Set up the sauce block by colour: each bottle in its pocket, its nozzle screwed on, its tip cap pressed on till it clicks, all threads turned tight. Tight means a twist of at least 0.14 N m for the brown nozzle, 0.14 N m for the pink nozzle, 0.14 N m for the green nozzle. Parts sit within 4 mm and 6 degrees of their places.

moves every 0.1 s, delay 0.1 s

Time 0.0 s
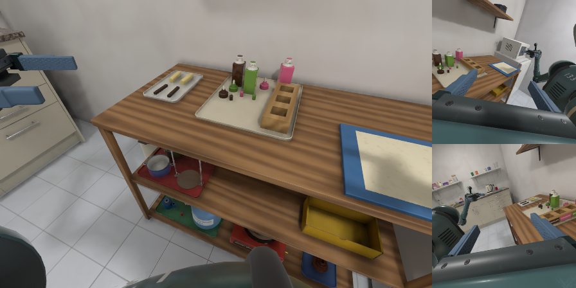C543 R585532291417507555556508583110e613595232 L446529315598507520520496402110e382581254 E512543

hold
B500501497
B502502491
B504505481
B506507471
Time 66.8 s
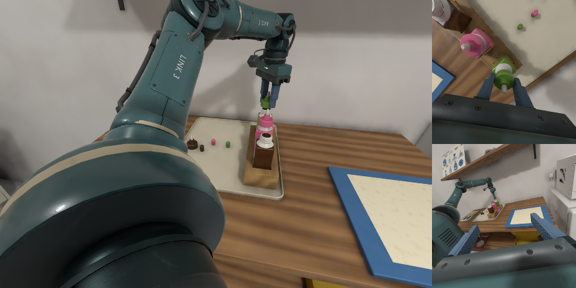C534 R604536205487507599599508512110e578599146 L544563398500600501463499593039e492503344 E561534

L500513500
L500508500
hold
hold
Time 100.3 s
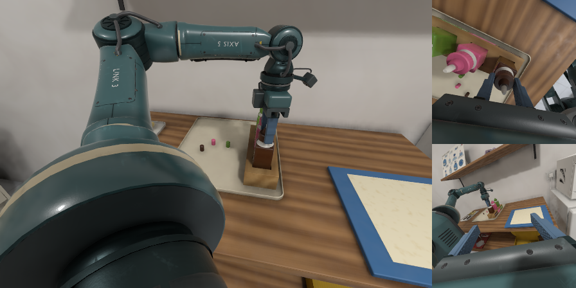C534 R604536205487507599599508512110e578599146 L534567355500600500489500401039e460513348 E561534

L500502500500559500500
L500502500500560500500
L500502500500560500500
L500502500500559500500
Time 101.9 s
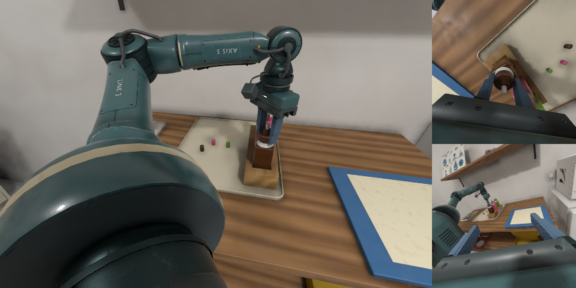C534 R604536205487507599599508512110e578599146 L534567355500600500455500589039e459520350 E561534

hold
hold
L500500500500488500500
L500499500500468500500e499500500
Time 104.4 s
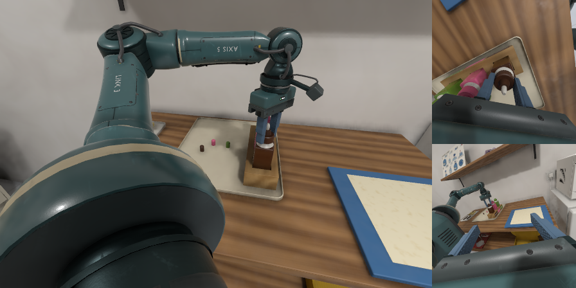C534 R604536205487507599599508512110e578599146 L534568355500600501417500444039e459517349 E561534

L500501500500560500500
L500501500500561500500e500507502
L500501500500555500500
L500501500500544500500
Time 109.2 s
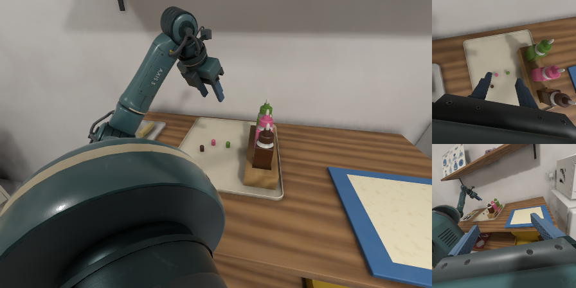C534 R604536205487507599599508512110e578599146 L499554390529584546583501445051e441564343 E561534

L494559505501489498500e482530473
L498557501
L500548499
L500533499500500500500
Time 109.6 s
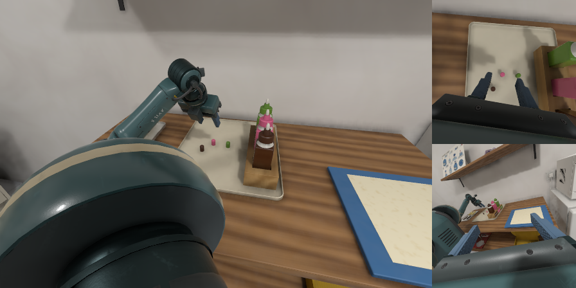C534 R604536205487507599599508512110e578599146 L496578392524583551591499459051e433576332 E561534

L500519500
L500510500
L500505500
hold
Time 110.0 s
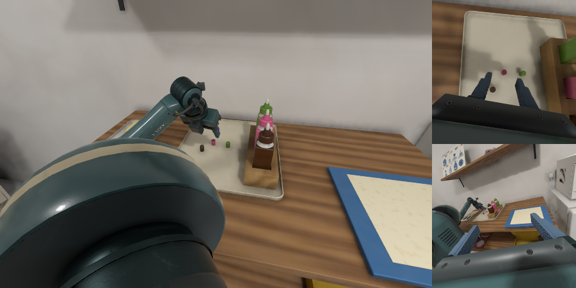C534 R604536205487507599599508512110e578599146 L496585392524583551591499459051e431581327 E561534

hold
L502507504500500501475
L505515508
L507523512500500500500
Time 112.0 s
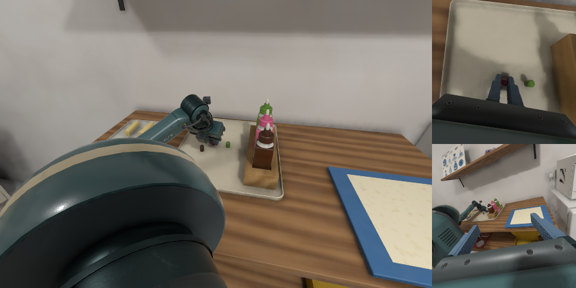C534 R604536205487507599599508512110e578599146 L500598398523583551591500459013e432582327 E561534

L503479498
L509468494500501500500
L516460489500502500500
L524456483500502500500
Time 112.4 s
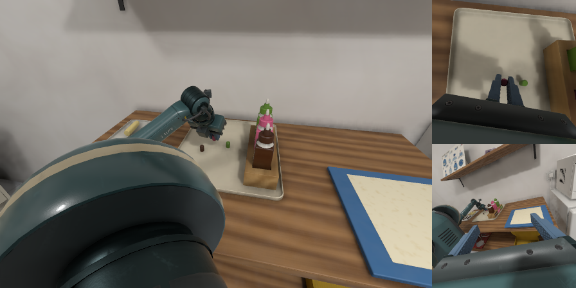C534 R604536205487507599599508512110e578599146 L502591397524583551591500458013e433579331 E561534

L530455480500503500500
L533455478500503500500
L534455477500504500500
L533456477499504500500
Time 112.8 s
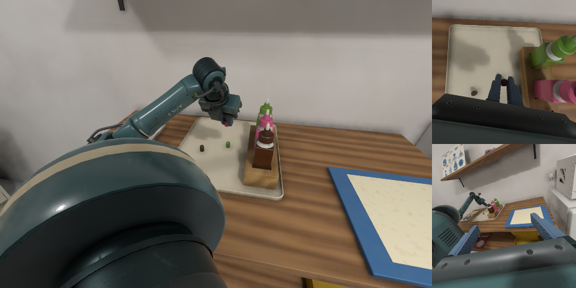C534 R604536205487507599599508512110e578599146 L513572389525582551589500455013e439567341 E561534

L533456477499503500500
L533456478500503499500
L532458478500503499500
L527472481500503499500
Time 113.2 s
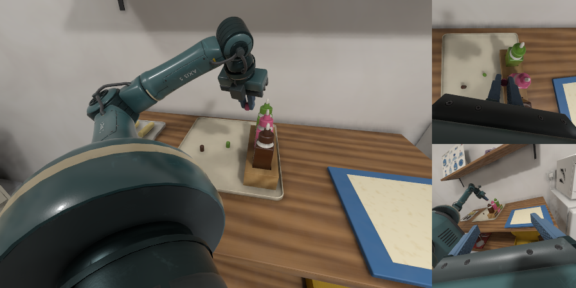C534 R604536205487507599599508512110e578599146 L527554380527583549587500451013e445543349 E561534

L522487485500503500500e512472501
L512501492e506491501
L505508497e501502501
L500508500
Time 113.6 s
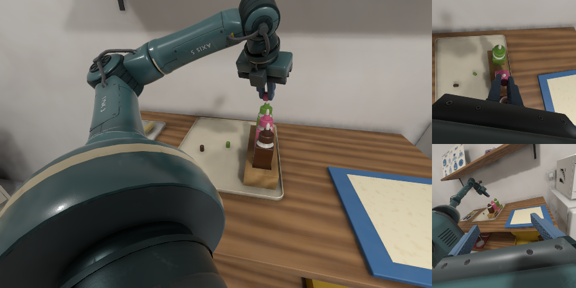C534 R604536205487507599599508512110e578599146 L536546374529583548585500448013e450529350 E561534

L500505501
L500502500
hold
hold
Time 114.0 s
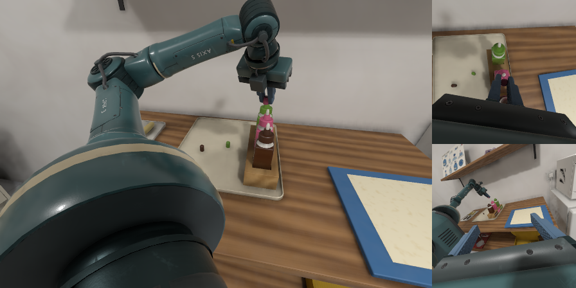C534 R604536205487507599599508512110e578599146 L536549373529583548585500448013e450530350 E561534

hold
L504502506
L507504511
L508507512
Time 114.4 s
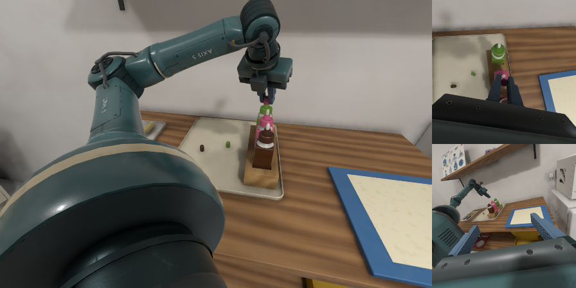C534 R604536205487507599599508512110e578599146 L537549375529583548585500448013e450530350 E561534

L507508509500500499500
L504509505
L502510502
L500513500
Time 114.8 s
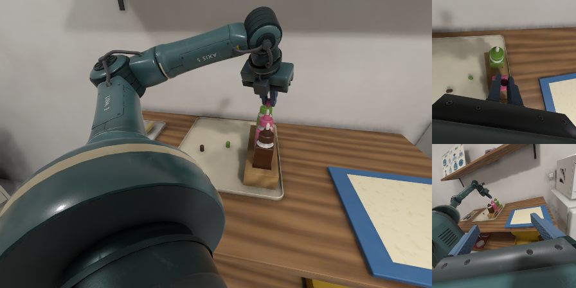C534 R604536205487507599599508512110e578599146 L539553378530583548585499448013e451529350 E561534

L500514499
L500512500
L500509500
L500505500
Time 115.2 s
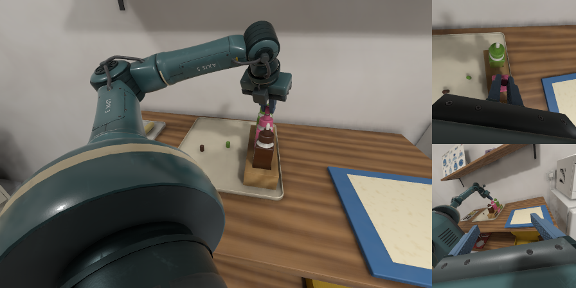C534 R604536205487507599599508512110e578599146 L540558378530583548585499448013e450532350 E561534

hold
hold
L500506500499500501500
L500509500498500501500
L500513500497500502500
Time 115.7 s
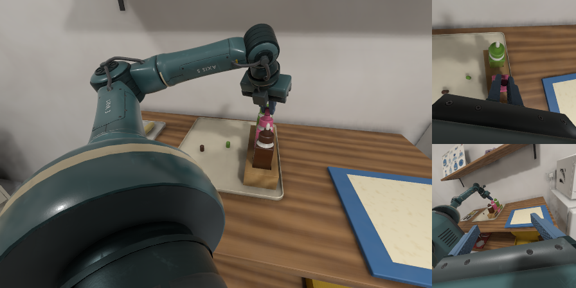C534 R604536205487507599599508512110e578599146 L540558378530582548585499448013e450532350 E561534

L500516500
L499517500
L499516501
L499510500497500502500
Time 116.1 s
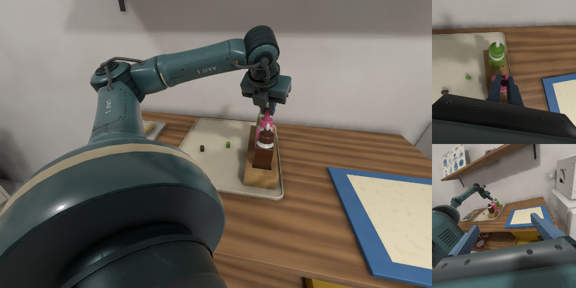C533 R604536205487507599599508512110e578599147 L540559379530582548585499448013e450532351 E561534

L499505500498500501500
L500501500499500501500
L500497500500500500500
L500496500
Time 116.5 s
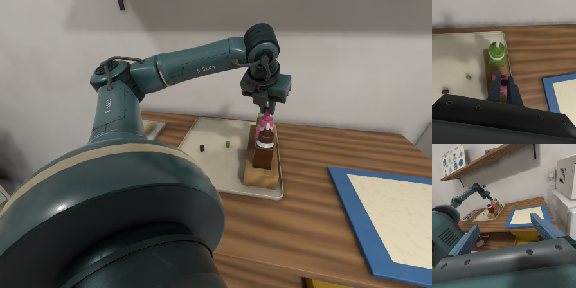C534 R604536205487507599599508512110e578599146 L540558378529583548585500448013e450532350 E561534

hold
hold
hold
hold
L500502500
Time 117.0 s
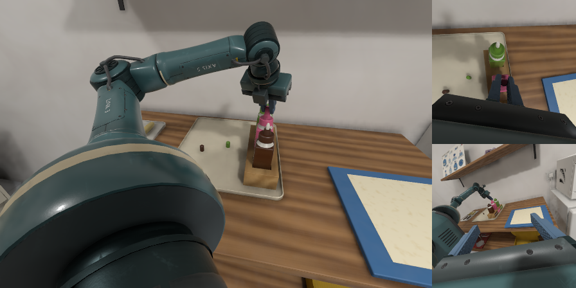C534 R604536205487507599599508512110e578599146 L540558378530583548585499448013e450532350 E561534

L500504500500500500500
hold
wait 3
L500502500500500500512
hold
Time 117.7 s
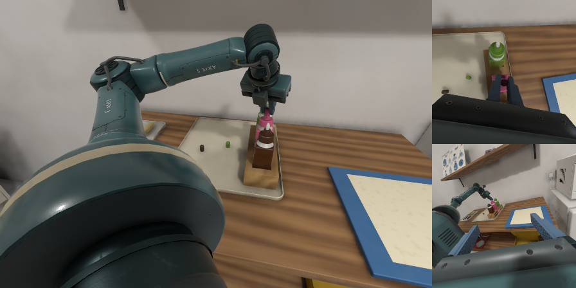C534 R604536205487507599599508512110e578599146 L540559378530583548585499448013e450532350 E561534

hold
hold
L499494500
L499485500
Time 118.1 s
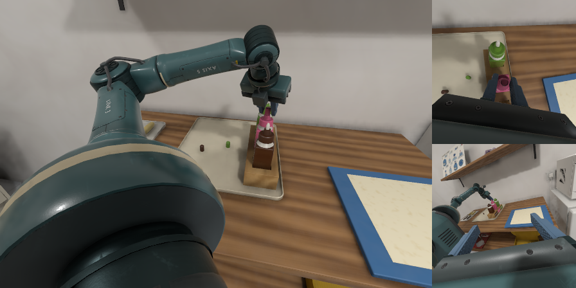C534 R604536205487507599599508512110e578599146 L540559378530583548585499448025e450532350 E561534

L493475502
L482469506
L468473511
L456484516
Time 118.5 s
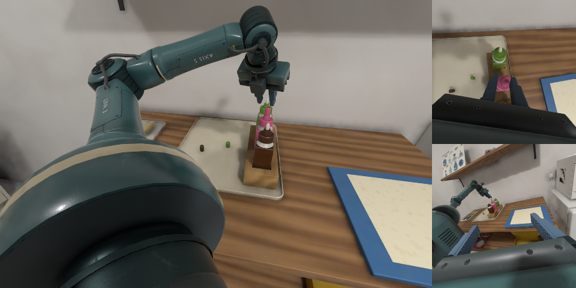C534 R604536205487507599599508512110e578599146 L536550379530583548585499448025e449531350 E561534

L450500518
L450516517e485557491
L459532514500499501500e488556487
L473546509
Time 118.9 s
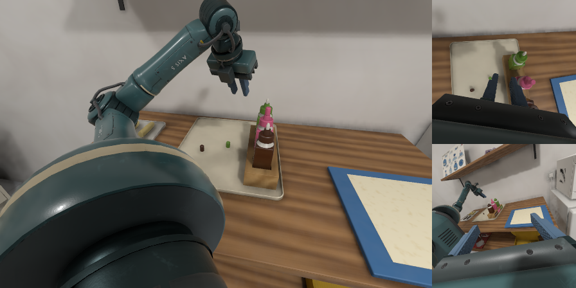C534 R604536205487507599599508512110e578599146 L517548386531582548585499447025e443551347 E561534

L487554504
L495558502500500501500
L498553500
L500546499
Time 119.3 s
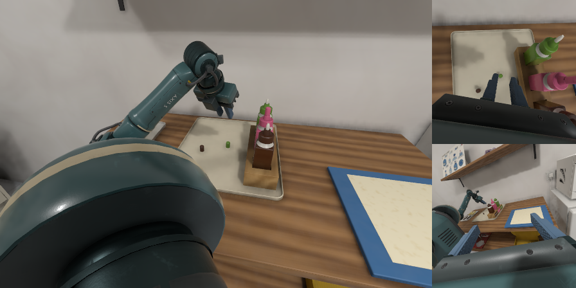C534 R604536205487507599599508512110e578599146 L509569388530583548586499448025e439571340 E561534

L500534500
L500521500
L500511500
L500506500
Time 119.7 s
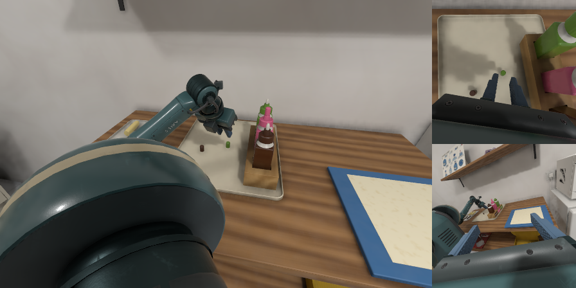C534 R604536205487507599599508512110e578599146 L509584388529583548586500448025e437580333 E561534

hold
L500501500
hold
hold
L502507504
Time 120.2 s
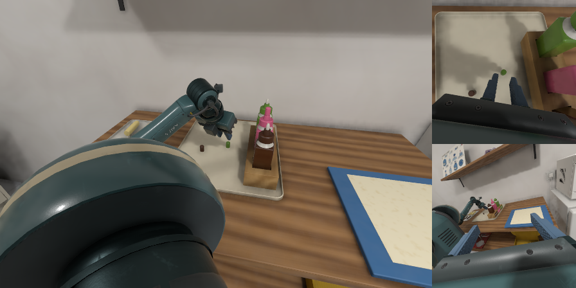C534 R604536205487507599599508512110e578599146 L509586388529583548586500448025e437580333 E561534

L505515507
L507523511
L507525512
L506522511
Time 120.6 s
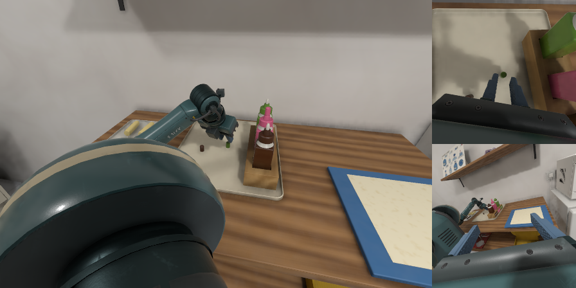C534 R604536205487507599599508512110e578599146 L511591391529583548586500448025e437581332 E561534

L505517508
L503509504
hold
hold
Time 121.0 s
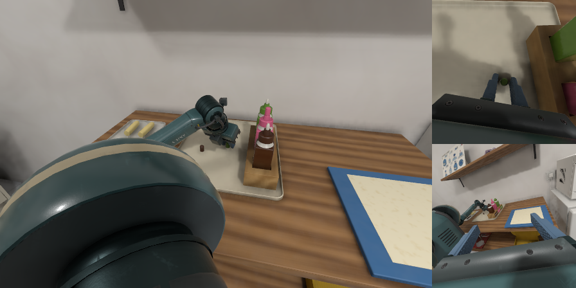C534 R604536205487507599599508512110e578599146 L513598395529583548586500448025e437582332 E561534

hold
L500500500500500500474
hold
hold
hold
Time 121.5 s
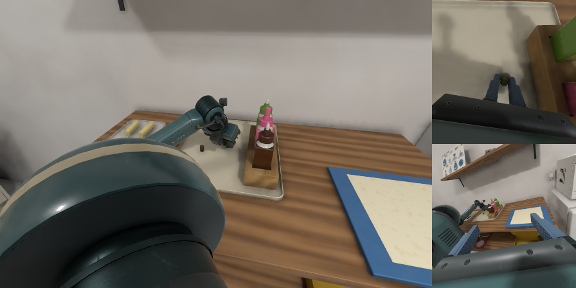C534 R604536205487507599599508512110e578599146 L513598395529583548586500448015e437582332 E561534

L500498500
L500489500
L502478500
L508465500
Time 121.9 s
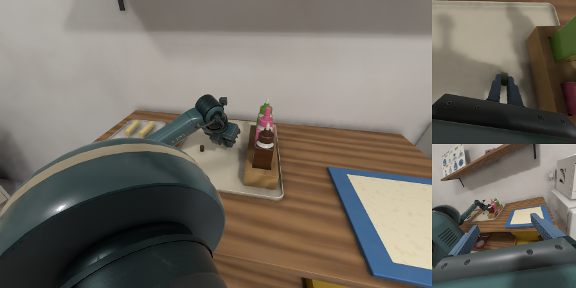C534 R604536205487507599599508512110e578599146 L513597395529583548586500448013e438581333 E561534

L515455500500499500500
L523448501e512452530
L528446501500498500500
L530446500
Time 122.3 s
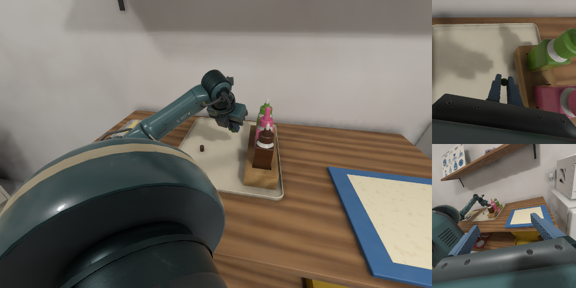C534 R604536205487507599599508512110e578599146 L519579395529583548586500449013e441568342 E561534

L529446500500498500500
L529446501
L529448501500499499500e521424499
L526460500500499499500e521446496
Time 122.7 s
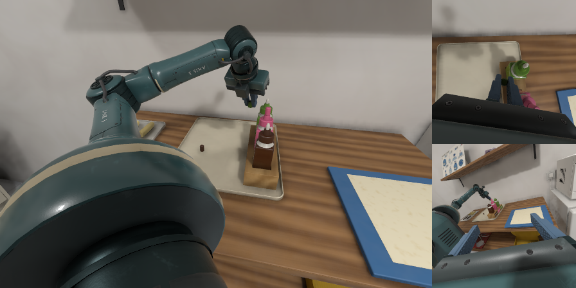C534 R604536205487507599599508512110e578599146 L531557395527583549588500452013e447534349 E561534

L522476499e520466497
L513493500501499500500
L505506500
L500509500
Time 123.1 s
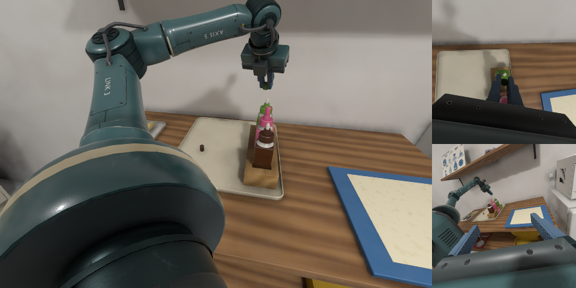C534 R604536205487507599599508512110e578599146 L540546395526583549588500453013e455517348 E561534

L499506500
hold
hold
hold
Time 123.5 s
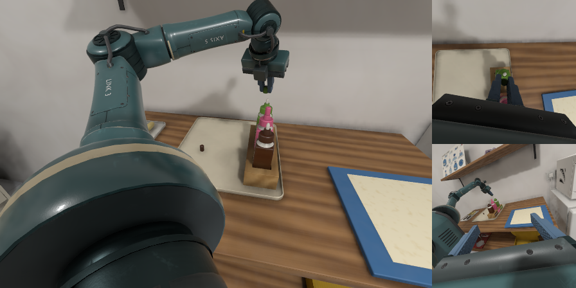C534 R604536205487507599599508512110e578599146 L540548395526583550588500453013e455519348 E561534

L504503506
L508505511
L510508512
L508508510500500499500
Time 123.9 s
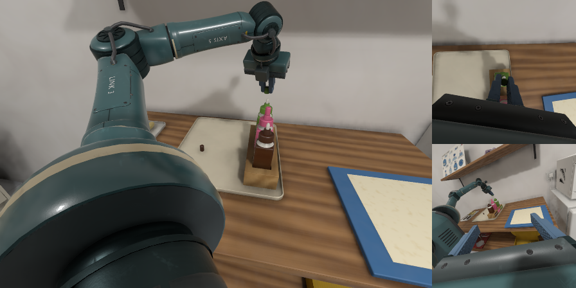C534 R604536205487507599599508512110e578599146 L542550398526583550588500453013e456517348 E561534

L504510506
L501512502
L500513500
L500513500
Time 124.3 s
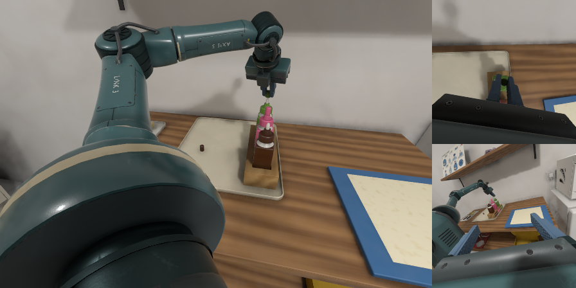C534 R604536205487507599599508512110e578599146 L544554400527583550588499453013e458517349 E561534

L500512500
L500510500
hold
hold
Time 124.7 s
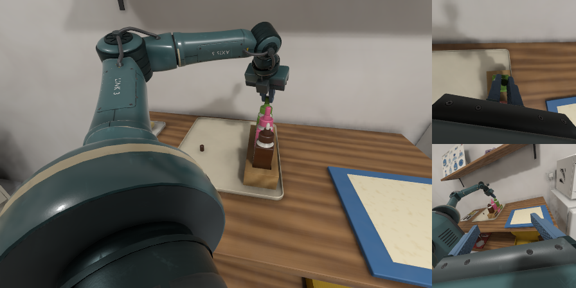C534 R604536205487507599599508512110e578599146 L544558400527582550588499453013e458519349 E561534

hold
L500506500499500501500
L500509500498500501500
L499513500497500502500
L499516500496500502500
L499516500
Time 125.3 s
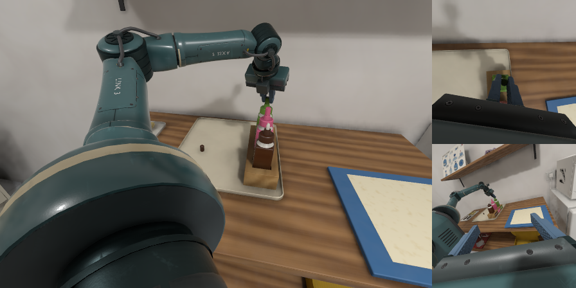C534 R604536205487507599599508512110e579599146 L544559400527583549588499453013e458519350 E561534

L499515500
L499510500498500501500
L499504500499500501500
L499500500500500500500
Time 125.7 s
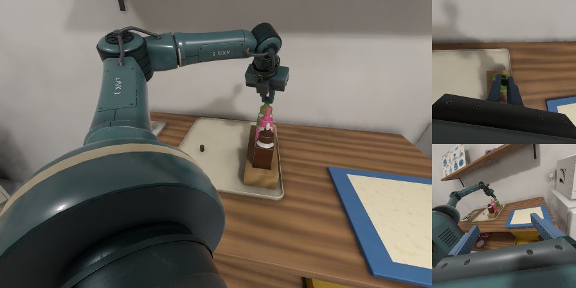C534 R604536205487507599599508512110e578599146 L544558400527583549588499453013e458519350 E561534

L499497500
L500496500
hold
hold
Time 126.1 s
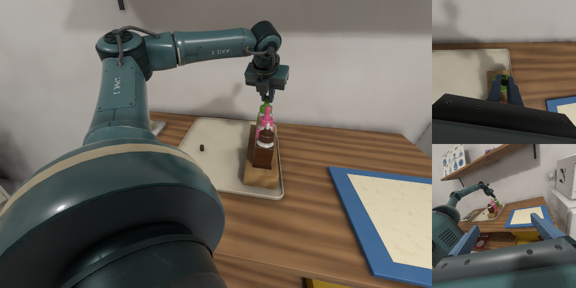C534 R604536205487507599599508512110e579599146 L544558400527583549588499453013e458519349 E561534

hold
L500501500
L500503500
L500503500
hold
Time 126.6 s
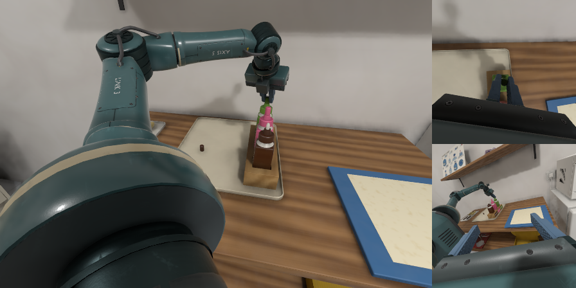C534 R604536205487507599599508512110e578599146 L544558400527583549588499453013e458519349 E561534

L499501500
hold
L500501500500500500513
hold
L500501500
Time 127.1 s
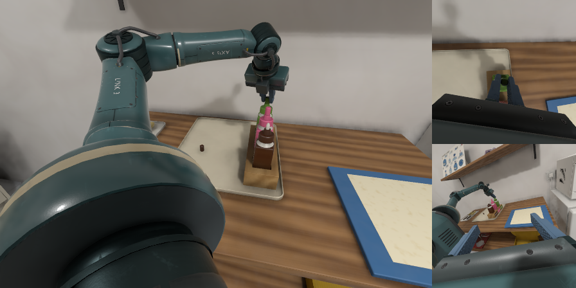C534 R604536205487507599599508512110e578599146 L544559400527583549588499453019e458519349 E561534

hold
L499498500
L499489500
L496479499
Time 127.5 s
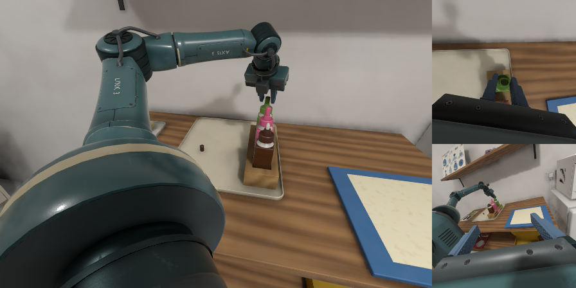C534 R604536205487507599599508512110e578599146 L544558400527583549588499453026e458519349 E561534

L484470495500499500500e490503498
L470468490499498500500e480514498
L454478486499497500500e470534499
L445491484500496501500e470558501
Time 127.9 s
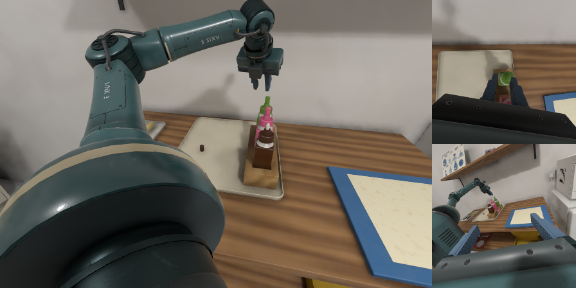C534 R604536205487507599599508512110e578599146 L535546397526583549589499455026e453520348 E561534

L440501482500496501500
L442504482499495501500
L453506485499496501500e502559497
L464508489499497501500e493534492
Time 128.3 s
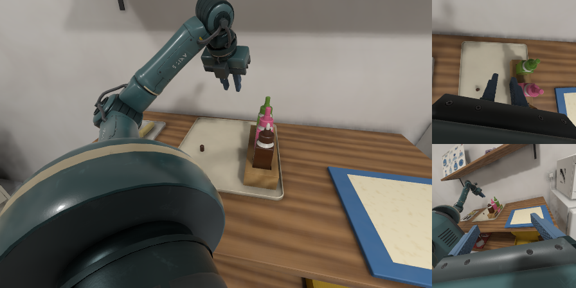C534 R604536205487507599599508512110e578599146 L511546389524583551592499460026e446549349 E561534

L469510491499497501500e483517488
L470512492500497501500e478512485
L467523491500497501500e476524479
L464537489e472536469
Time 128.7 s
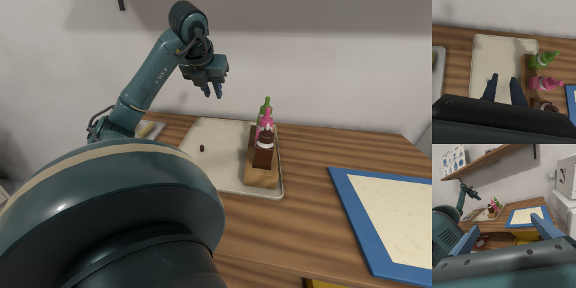C534 R604536205487507599599508512110e578599146 L498550386521583551593499463026e441560344 E561534

L470550491500498501500e466533460
L480557494500498501500e462520456
L489555497e470514461
L495549499e482514470
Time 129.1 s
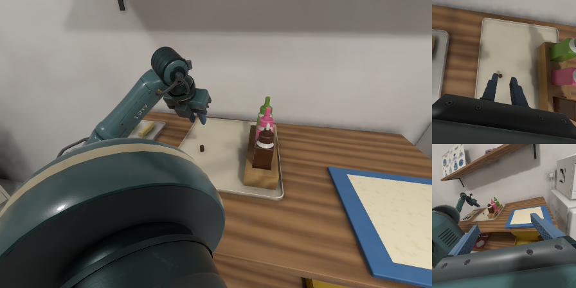C534 R604536205487507599599508512110e578599146 L488571382519583552594500466026e427572329 E561534

L500535500
L501523499
L500512499
L500506500
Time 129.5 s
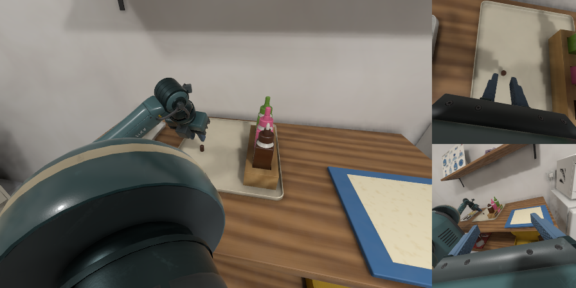C534 R604536205487507599599508512110e578599146 L487585382519583552594500465026e422577319 E561534

hold
hold
hold
L502507504
L504515508
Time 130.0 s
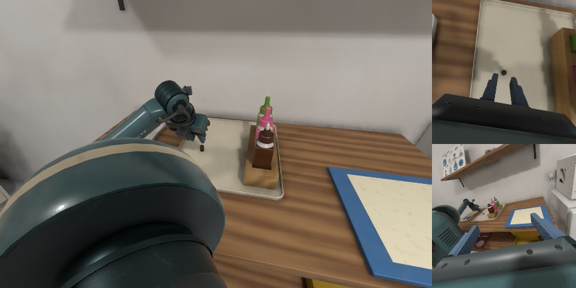C534 R604536205487507599599508512110e578599146 L487585382519584552594500465026e422578319 E561534

L505523511
L505526512
L505523511
L503517509
